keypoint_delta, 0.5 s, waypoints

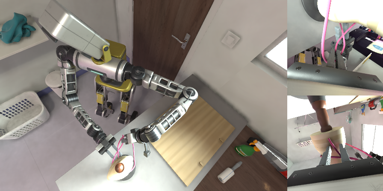R -78 846 48, 74 -4 -67, 67 0 74, 27. L -43 792 124, -64 76 -4, -74 -63 -22, 5. Base. Camera 1827, 7 89 45, 100 -8 0

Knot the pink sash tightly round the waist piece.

R500500499518500521482500481 L500500500503503501496497499
